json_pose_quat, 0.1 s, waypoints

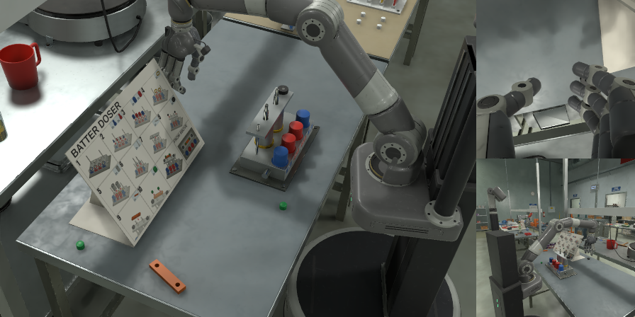R 690 -199 942, 0 3 -100, 57 82 2, 45, tips 0 -35 176, 30 33 178, 0 33 178, -30 33 178. Base. Camera 371 1246 2017, 7 -72 -69, -99 -13 3
{"arm": {"position": [0.690, -0.199, 0.942], "rotation": [0.002, -0.298, -0.954, -0.013], "gripper": 0.045, "thumb": [0.000, -0.035, 0.176], "index": [0.030, 0.033, 0.178], "middle": [0.000, 0.033, 0.178], "ring": [-0.030, 0.033, 0.178]}, "base": [0.000, 0.000, 0.000]}

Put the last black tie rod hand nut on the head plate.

{"arm": {"position": [0.741, -0.168, 0.903], "rotation": [0.000, -0.142, -0.990, -0.012]}, "base": [0.000, 0.000, 0.001]}
